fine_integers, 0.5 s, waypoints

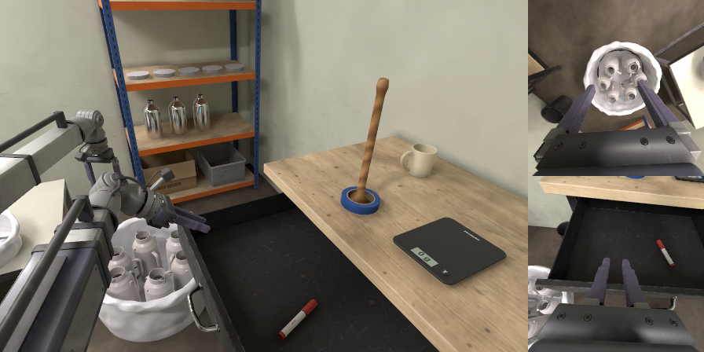R 594 -88 939, 55 -55 -63, -71 -70 -1, 23. L 764 375 851, 0 0 -100, -28 96 0, 80. Camera 32 -427 1461, 82 26 -51, 32 -95 2
59398,-8839,93882,23798,-9971,11306,2290,76369,37494,85140,4366,-31095,41,8000

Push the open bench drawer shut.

53035,-5409,93692,23855,-9942,11118,2290,76356,37500,85149,4364,-31097,46,8000
